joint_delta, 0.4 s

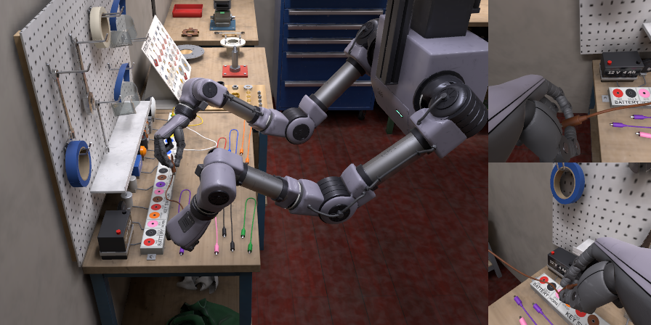R joints 41 -8 83 23 -84 8, 668 -90 197, -5 50 -86, 98 19 6, 3, tips 15 38 124, 21 55 125, 5 57 125, -12 43 56, -28 40 51. L joints 44 -3 78 10 -96 29, 653 187 165, -19 -44 -88, -93 -22 30, 1, tips 16 -34 108, 22 -55 109, 5 -46 62, -12 -43 55, -28 -40 50. Torso joints 523. Base. Camera 698 1110 1000, -16 -81 -56, -98 19 0

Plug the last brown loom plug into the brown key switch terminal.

R492499486359523562497t502514495i499492497m500494497r500499501l500500500 L515464431551541550499t502494498i500506497m500500500r500500500l500500500 B500500500
